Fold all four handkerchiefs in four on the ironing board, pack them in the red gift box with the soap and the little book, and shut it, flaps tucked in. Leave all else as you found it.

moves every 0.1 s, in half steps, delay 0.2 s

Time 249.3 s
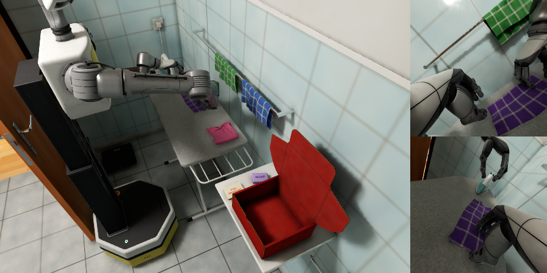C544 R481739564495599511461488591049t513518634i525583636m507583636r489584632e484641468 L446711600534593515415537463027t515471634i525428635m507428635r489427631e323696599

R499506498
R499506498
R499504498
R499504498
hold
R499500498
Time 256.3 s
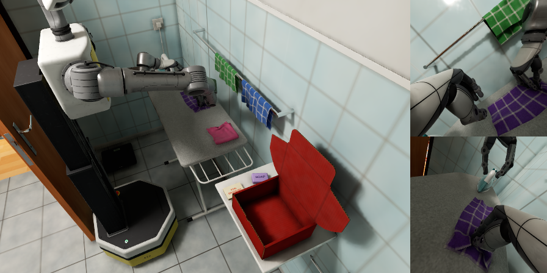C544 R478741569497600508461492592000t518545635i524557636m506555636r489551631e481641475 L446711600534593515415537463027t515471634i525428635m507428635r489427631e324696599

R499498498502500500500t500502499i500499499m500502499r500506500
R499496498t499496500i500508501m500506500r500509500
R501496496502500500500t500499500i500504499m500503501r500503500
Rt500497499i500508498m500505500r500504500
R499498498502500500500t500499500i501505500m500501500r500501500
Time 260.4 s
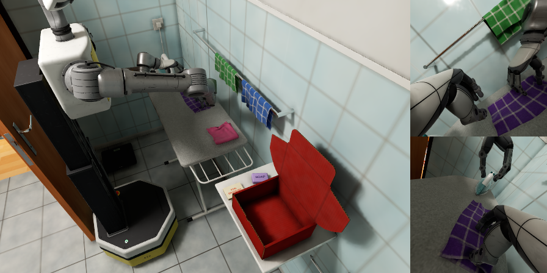C544 R477740572495599511461488591051t513519634i525586635m506586635r489587631e481643475 L446711600534593515415537463027t515471634i525428635m507428635r489427631e323696599

Rt500497500
R501498494
R502498492m500501500r500501500
R502498490
R500498490
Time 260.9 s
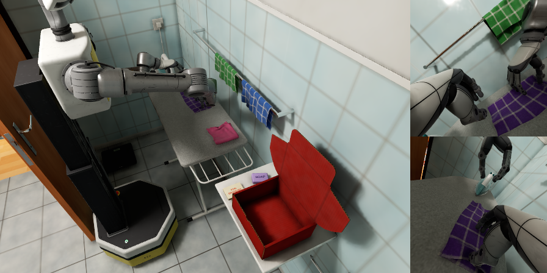C544 R478739571495599511461487591055t513515634i525587635m506586635r489587631e481642474 L446711600534593515415537463027t515471634i525428635m507428635r489427631e323696599

R500500490
R501500488t500499500i500501500m500501500
R503500488
R502498490
hold
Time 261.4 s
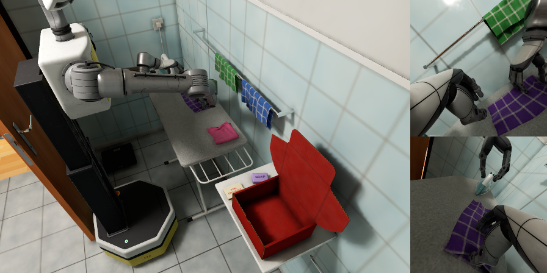C544 R478740569495599512461487591057t513515634i525587635m506588635r489588631e482642472 L446711600534593515415537463027t515471634i525428635m507428635r489427631e323696599

hold
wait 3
R499500498
R499502498
R497504497
R499504498
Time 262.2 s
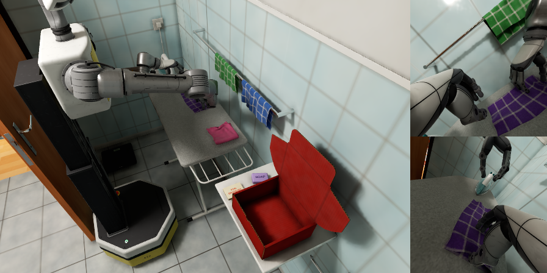C544 R479740569495599511461487591057t513514634i525587635m506588635r489588631e482643472 L446711600534593515415537463027t515471634i525428635m507428635r489427631e323696599

R498504500
R498506500
R499508498
R499510498
Rt500501500
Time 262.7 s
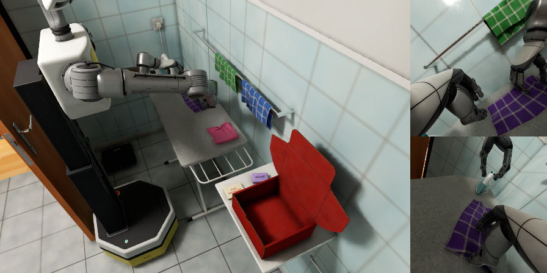C544 R478741569495599511461488591057t513514634i525587635m506588635r489588631e481643472 L446711600534593515415537464027t515471634i525428635m507428635r489427631e323696599

R499508498502500500500
R499506498
R499504498
hold
hold
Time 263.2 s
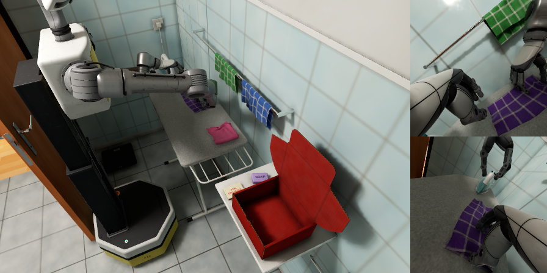C544 R479741569496599510461489591057t513514634i525587635m506588635r489588631e481643473 L446711600534593515415537463027t515471634i525428635m507428635r489427631e324696599

R499502498t500501500i500499500r500498500
R498502500t500507500i500496500m500498500r500494500
Rt501512499i500493500m500496500
R498502501t501520497i499490499m500494499
R496502501t500499500i500499500m500498500r500501500
R496500501t499493501m500499500r500501500
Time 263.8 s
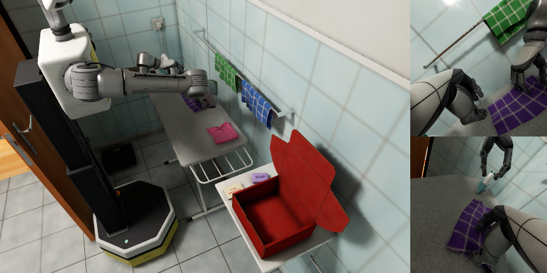C544 R479741569495599511461488591040t514525633i525580635m506584635r489582631e481643473 L446711600534593515415537464027t515471634i525428635m507428635r489427631e324696599

R496500499t499493502i501502501m500498501r500499500
R499502498t499495501m500498500
R499504498t500498501i500498500m500498500r500497500
R499506498m500498500
R498506500t500500501i500497500m500497500r500497500
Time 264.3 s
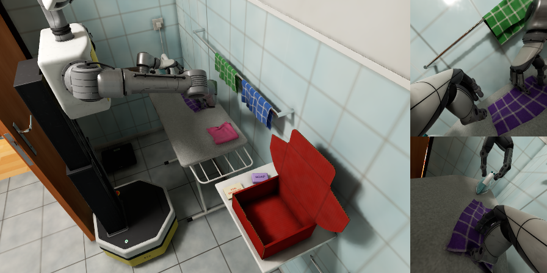C544 R478741570495599511461488591041t514523634i525580636m506581635r489581631e481644473 L446711600534593515415537464027t515471634i525428635m507428635r489427631e324696599

Rt500503500i500496500m500499500r500495500
R498506500t501510498i499493499m500498499r500494500
R498506500t501518496i499490498m500495499r500495500
R498504501t501516497
R496502501t501514496i500492498m500494499r500497500
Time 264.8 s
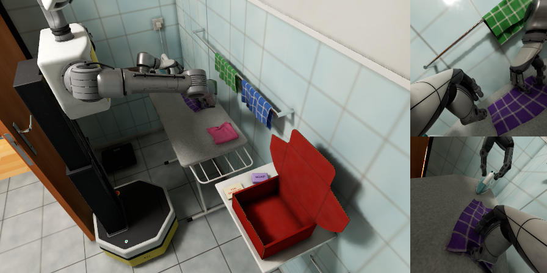C544 R478742570495599511461488591027t516531633i524572635m506577635r489574631e481644474 L446711600534593515415537464027t515471634i525428635m507428635r489427631e324696599

R496500499t500511497i500493498m500495499r500496500
R496500499t499506498i500495499m500495499r500496500
R498500500t499506499i499494499r500497500
R498502500t499502500i499497500m500498500r500497500
R498502500t499502500i500497500m500498500r500497500
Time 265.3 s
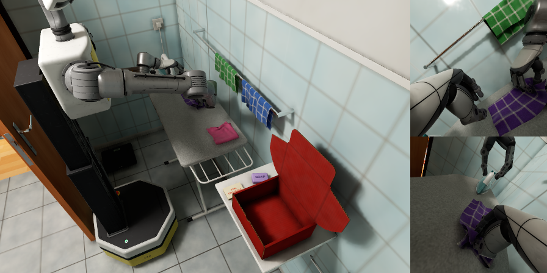C544 R477742571495599511461488591004t518546629i524563633m506569633r489569631e480645474 L446711600534593515415537463027t515471634i525428635m507428635r489427631e323696599

R498502500t498500501i500498500r500497500
R498502501t499502500i500497499m500498500
Rt499502500r500498500
R498504501t499506498i499495499m500497500r500498500
Rt499506498r500498500
R498504501t500508498i499494499m500497500
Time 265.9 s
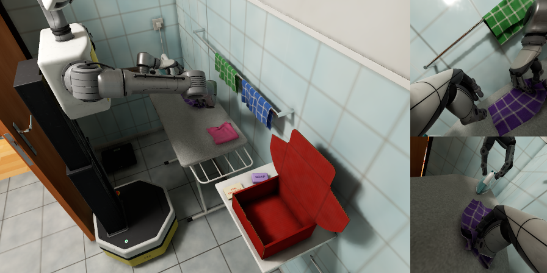C544 R477742572495599511461488591002t518546630i524562633m506566633r489565631e480645475 L446711600534593515415537464027t515471634i525428635m507428635r489427631e324696599

Rt500509497i500493498m500497499r500498500
R498504500t500509497i500492498m500497499
R498504500t500510496m500496499r500498500
Rt500510496
R496504499t500511496i498491497m500496499r500498500
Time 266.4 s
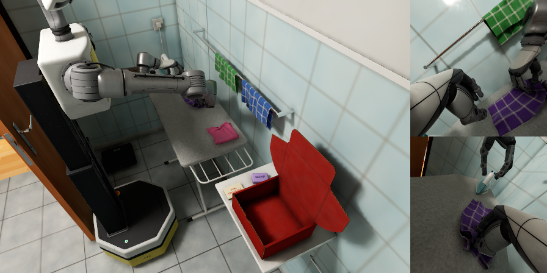C544 R477742572495599511461487591000t518546631i525561634m506564634r489562631e479645475 L446711600534593515415537464027t515471634i525428635m507428635r489427631e324696599

R496504499t500511496m500496499
R498504501t500511496
Rt500512496m500496499r500499500
R498502500t500512496
R498504500t500512495i499490496m500495498r500499500
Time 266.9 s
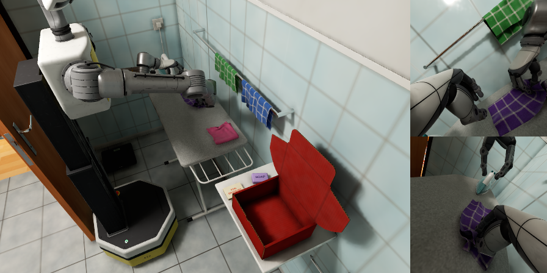C544 R477742573495599511461487591000t518546631i524562635m507564634r489560631e479645476 L446711600534593515415537464027t515471634i525428635m507428635r489427631e324696599

Rt500512495i499489496r500499500
Rt500512495
Rt500512495
Rt500512495
Rt500512495
Rt500512495
Rt500512495
Rt500512495
Rt500512495
Rt500512495
Rt500512495
Rt500512495
R499502498t500512495
R499498498t500512495
R499494498t501512495
R499486496t501512495
R498480491t501512495
R499480487t501513495
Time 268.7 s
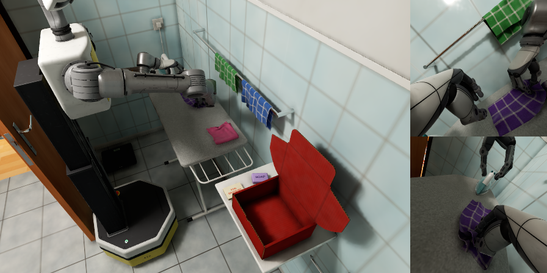C544 R477742573495599511461488591000t518546631i525561635m507563635r489559632e480644476 L446711600534593515415537463027t515471634i525428635m507428635r489427631e324696599

R497484485502504500500t501513495
R498484481504510501500t501513495
R494486474506512501500t501513495m499495498r500499500
R491486469508514502500t501513495
R486488464508514502500t501513495
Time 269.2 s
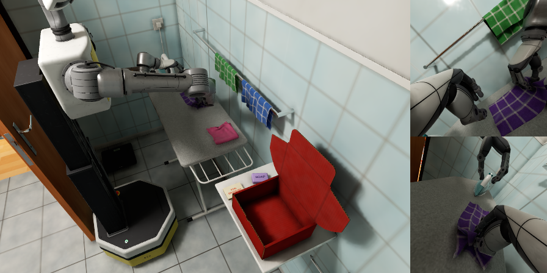C544 R477737570495599513466486593000t518547631i525562635m507563635r489559632e483641468 L446711600534593515415537463027t515471634i525428635m507428635r489427631e323696599

R485488459506512501500t501513495
R486490462505510503500t501513495
R488492471505508503500t501513495i498489496
R492496482t501513495
R496498493500502500500t501513495m500494498
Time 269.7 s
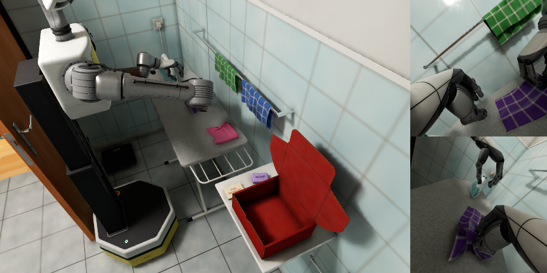C544 R474734561495598520477480595000t518547632i525562635m506563635r489558632e486645453 L446711600534593515415537464027t515471634i525428635m507428635r489427631e323696599

Rt501513495i498488496
Rt501513495r500499500
Rt501514494
R499498496t501514494i498488495r500499500
Rt501514494m500494497
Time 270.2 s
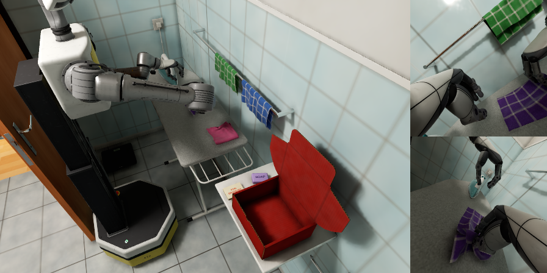C544 R473734560496598520478480595000t518547632i524561635m506563635r489557632e486645453 L446711600534593515415537463027t515471634i525428635m507428635r489427631e323696599

Rt501514494
Rt501514494m500494498
Rt501514494
Rt501514494
Rt501515494
Rt501515494
Rt501515494i499487495r500499500
R496498491502502500500t501515494
R493500484t501515494
R489500467502504500500t501515494
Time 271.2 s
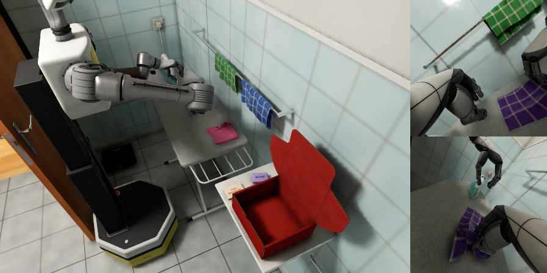C544 R473734559495598520479479595000t518547632i525561635m507562635r489556632e486645452 L446711600534593515415537463027t515471634i525428635m507428635r489427631e323696599

R484498453502506500500t501515494
R481500442502508500500t501515494m499493497
R482502438502510500500t501515494
R482502436504510501500t501515493
R484502437504508501500t501515494
